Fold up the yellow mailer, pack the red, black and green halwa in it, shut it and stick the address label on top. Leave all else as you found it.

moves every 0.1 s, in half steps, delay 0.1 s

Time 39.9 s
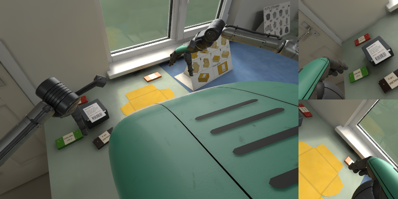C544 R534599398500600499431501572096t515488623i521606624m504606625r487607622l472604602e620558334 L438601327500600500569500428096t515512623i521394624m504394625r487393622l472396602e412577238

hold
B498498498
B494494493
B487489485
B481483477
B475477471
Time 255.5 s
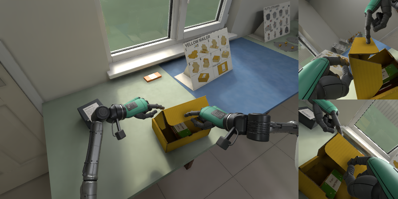C544 R546627337486597521446475580000t533578594i529611621m505541564r490537559l478537555e646617321 L500629354545585527427552456000t533422595i529390622m505460564r490462559l478463555e461623253

R497540511e509508495 L505504486494500510500
R504540493 L506508476488500518500i500499499e481478484
R505528488i499500500 L506506476488500518500
R504514493
R500504500i499502499 L501502496i501503501
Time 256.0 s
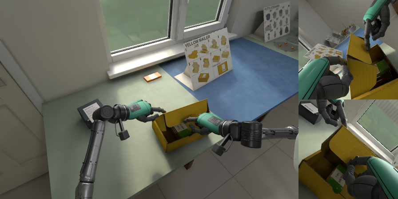C544 R546634336486597520446475580000t533578594i529607622m505541564r490537559l478537555e648619320 L500630350535591521422541453000t533422595i528388620m505460564r490462559l478463555e458620251

hold
Ri499503499 Li501504502
hold
R508500498500494500500i499504499 L505500486501496502500i502505502
R516502491500486500500i499504498 L513500465501488502500
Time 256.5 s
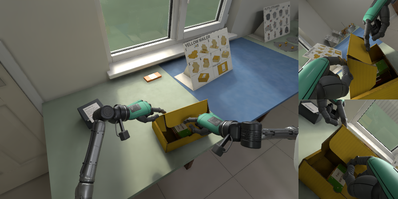C544 R547635336486597520444476579000t533578594i529607622m505541564r490537559l478537555e649619320 L500630349535591522423541452000t533422595i528388621m505460564r490462559l478463555e458619249

R520514484500486500500i499505498 L518504453494488508500
R517532479 L519510455487494520500i502505501
R511542480 L516518467485498523500
R505542488 L510522476488500518500i502504501
R504536491i501504499 L507524481492502510500
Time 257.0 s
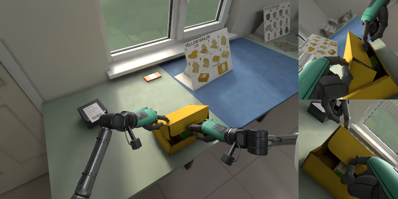C544 R550642331485597519440476576000t533578594i528609622m505541564r490537559l478537555e656622315 L504633339521596516422527443000t533422595i529390621m505460564r490462559l478463555e454615242

R504532491 L506526484i502505502
R504524491 L505528486
R502514491i501504498 L503526489
R508496492497496497500i501505498 L504524491
R516480489492492494500 L502522491i500506502
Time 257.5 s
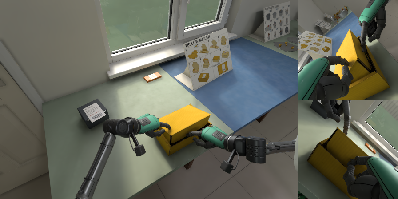C544 R552647329485597518439477575000t533578594i529609622m505541564r490537559l478537555e658624313 L505639336520597515421525444000t533422595i530389621m505460564r490462559l478463555e453615238

R522468490492490492500e517468508 L502524493
R525466487489488491500i500504498 L502526493
R535472501491482490500i499499500 L500528494
R550480524494472493500i499496501 L500532494i499504502
R561484541497466497500 L501530498
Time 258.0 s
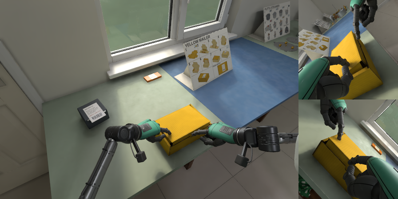C544 R560641329491599509426487566000t533578594i529612620m505541564r490537559l478537555e667615312 L505646334520597514421525444000t533422595i530391622m505460564r490462559l478463555e454616236

R565486547497464497500 L502526499
R564486545497464497500 L500520500i499503501
R564484545497464497500 L498516501
R565484547497464497500 L498512501i499502501
R565486547497464497500 Li498503501
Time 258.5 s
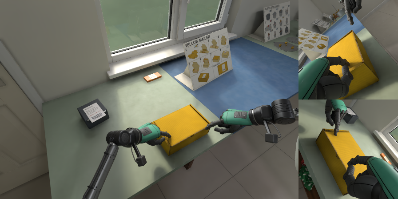C544 R577637340492600504408491539000t533578594i528610621m505541564r490537559l478537555e683604303 L505650334521597515421526444000t533422595i530390622m505460564r490462559l478463555e454617235

R562486545497464497500 L501490502
R562486545499464496500 L501460502i498503501
R546490533499472498500 L501436502
R523494515 L500426500i500498499
R504498501499496498500 L501444498i501498499
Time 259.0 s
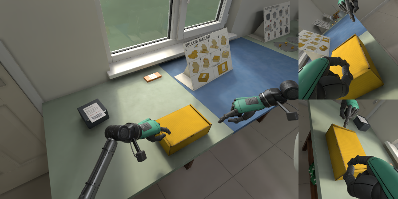C544 R590634349492600501401492515000t533578594i528610621m505541564r490537559l478537555e685601300 L506640334520597514421524444000t533422595i528393622m505460564r490462559l478463555e453615237

L499472498i501498499
hold
hold
hold
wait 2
R499500498
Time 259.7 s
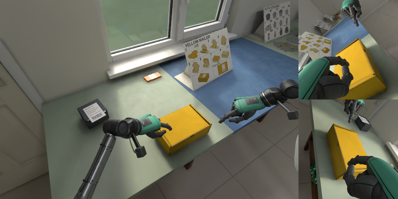C544 R590634349493600501401493515000t533578594i528610621m505541564r490537559l478537555e685602301 L505636334520597514421524444000t533422595i529391621m505460564r490462559l478463555e453614238

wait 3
Lt500503503i499500500
Lt499518517i496501501m500500502r500500501
Lt493548531i491502502m500499505r500500502
Lt487573527i491503502m501497509r500500503l501499502
Lt487568514i492503502m501498508r500498506l501499503
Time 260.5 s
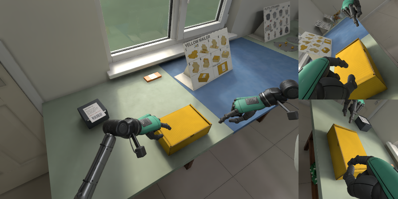C544 R590634349493600501401493515000t533578594i528610621m505541564r490537559l478537555e685602301 L505636334520597514421524444022t527462624i521392623m506459568r490462560l478463555e453614238

Lt488550500i495503501
Lm500499503
Lt496511497i498501500l500500501
hold
Ll500499501
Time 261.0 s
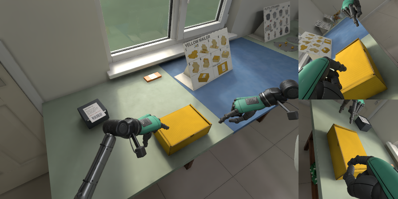C544 R590634349493600501401493515000t533578594i528610621m505541564r490537559l478537555e685602301 L505636334520597514421524444070t515512623i515396624m506457574r490460565l478462558e453614238

hold
R498498509500496500500 L496500495500496500500t500491502i500503501r500500501e493488489
R493494543499484502500e472510533 L485502477505484495500t500486502i500509501e483458445
R490490575499472502500 L474504459510474491500t500484501i500512500
R487488582501468502500 L473504455512472491500t500488500i500510500
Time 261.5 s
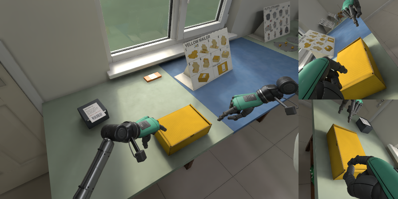C544 R588633357492600500400492504000t533578594i528610621m505541564r490537559l478537555e679603307 L502637330521596520428529437053t515499625i515406626m506457574r490460566l478461559e450605227

R489490574501470502500 L483504461509476489500t500490499i500509499e493332436
R492490575501472502500 L483502469508476490500t500489500i500512500
R490490586501468502500 L468500476510468491500t500487500i500512500
R489492580501470502500 L459500480512464492500t500488500i500512500
R489494544502482501500 L458496489517464495500t500491500i500512500
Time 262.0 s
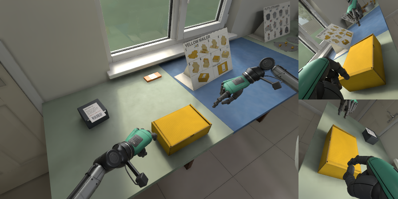C544 R586631378489599497403489476000t533578594i528610621m505541564r490537559l478537555e658604321 L496637323521591534449540424027t515482624i515423625m506457574r490460566l478461559e451572213

L463492500518466499500t500492500i500507500
R502498499 L466488511519468503500t500499500i500505500
L467486524520468505500t500497500i500503500e502500493
L468484534521468507500t500499500
L467482540522468506500t500493499i500507499m500500498r500499498l501500499
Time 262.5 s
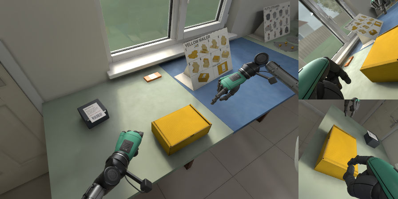C544 R585630379490599498404489474000t533578594i528610621m505541564r490537559l478537555e656604322 L486634328506584555471554421017t515476624i515432626m506457574r490460566l478461559e453572209

L466484541522468506500t500498500i500501500m500499500r500499500l501500500
L465488539522468506500t500495499i500506499m500500499r500500499
L460496536520468505500t500501500i500498500m500500501r500500501l500500501
L458504534519468503500
L453512534521466502500
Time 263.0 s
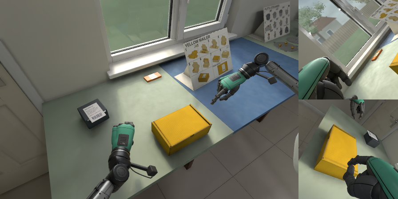C544 R585630379490599498404489474000t533578594i528610621m505541564r490537559l478537555e656604322 L475631338485572568491567427012t515473624i516434625m506457574r490460566l479461559e450578216

L453518534523466500500
L451524532520466499500
L448530531520466499500
L446534529520466499500
L446536529520468499500
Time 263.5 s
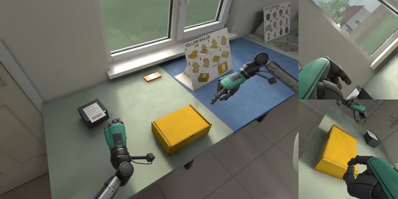C544 R585630379490599498404489474000t533578594i528610621m505541564r490537559l478537555e656604322 L461638347464559572513580441013t515473624i516433625m506456574r490460566l479461560e449601223

L446536529520468499500
L448536529522466498500
L448534531522466498500
L455528527518472497500
L475516515510484499500
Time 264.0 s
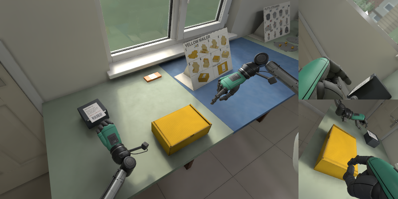C544 R585630379490599498404489474000t533578594i528610621m505541564r490537559l478537555e656604322 L446646354445548569529588462014t515473624i516433625m506456574r490460566l479461560e456622232

hold
hold
hold
hold
L488504518
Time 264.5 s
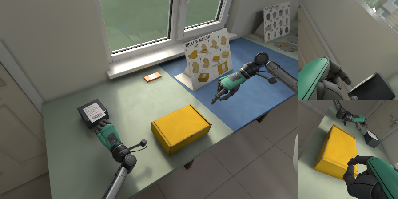C544 R585630379490599498404489474000t533578594i528610621m505541564r490537559l478537555e656604322 L445647355444547568530588464013t515473624i516433625m506456574r490460566l479461560e457624233

L475508536e507508527
L469508544
L469504544
L467502540
L469500538
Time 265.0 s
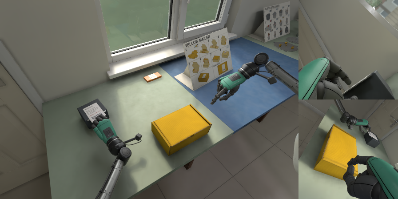C544 R585630379490599498404489474000t533578594i528610621m505541564r490537559l478537555e656604322 L438649365444547568529588464013t515473624i516433625m506456574r490460566l479461560e460627241

L480500524
hold
hold
hold
hold
hold
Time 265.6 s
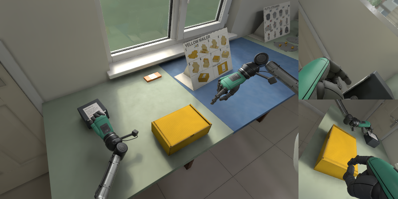C544 R585630379490599498404489474000t533578594i528610621m505541564r490537559l478537555e656604322 L435649369444547568529588464013t515473624i516433625m506456574r490460566l479461560e461628244

Lt500496500i500503500
hold
Li500503500
Lt500497500i500504500
Lt500497500
Li500504500
Lt500497500i500504500
